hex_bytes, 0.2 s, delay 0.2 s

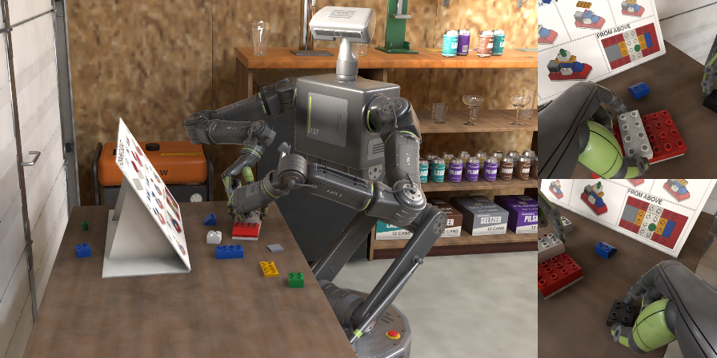R -64 620 1725, 19 88 -44, -91 -1 -41, 15, tips 15 26 124, 15 67 125, 7 44 64, -10 41 57, -22 41 52. L -42 600 1556, -2 86 51, 100 2 0, 38, tips 16 -10 124, 18 -82 125, 6 -45 63, -10 -43 56, -22 -42 51. Base. Camera 1382, 1 31 95, 100 -2 0

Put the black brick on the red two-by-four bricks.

80080B807800800800FE780080080080080080080080D7F97F480C7F380080080081C7FD7B8800800800C2B800800800800800800800800800800800800800800800800800800
